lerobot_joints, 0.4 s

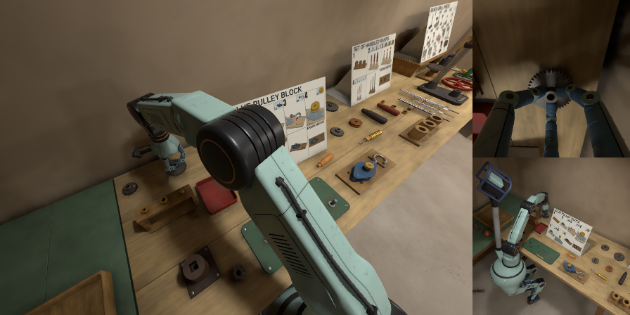R joints -37 39 63 -8 69 48, 493 365 33, 0 0 -100, 99 -16 0, 19, tips 0 -18 146, 15 8 146, -15 9 146. Torso joints 114. Base. Camera 67 196 557, 62 -12 -78, -19 -98 0
{"j1.pos": -36.8, "j2.pos": 38.8, "j3.pos": 62.9, "j4.pos": -7.9, "j5.pos": 68.9, "j6.pos": 48.3, "grip.pos": 13, "thumb_x.pos": 0.0, "thumb_y.pos": -17.9, "thumb_z.pos": 145.9, "index_x.pos": 14.7, "index_y.pos": 8.5, "index_z.pos": 145.6, "middle_x.pos": -15.2, "middle_y.pos": 9.0, "middle_z.pos": 146.0, "t1.pos": 113.8, "forward.pos": 0.0, "left.pos": 0.0, "turn_left.pos": 0.0}

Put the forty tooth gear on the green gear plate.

{"j1.pos": -37.2, "j2.pos": 37.3, "j3.pos": 60.0, "j4.pos": -7.8, "j5.pos": 73.3, "j6.pos": 48.1, "grip.pos": 3, "thumb_x.pos": 0.0, "thumb_y.pos": 5.8, "thumb_z.pos": 131.9, "index_x.pos": -12.5, "index_y.pos": -7.4, "index_z.pos": 125.0, "middle_x.pos": 13.2, "middle_y.pos": -7.7, "middle_z.pos": 124.5, "t1.pos": 113.9, "forward.pos": 0.0, "left.pos": -0.2, "turn_left.pos": 0.0}
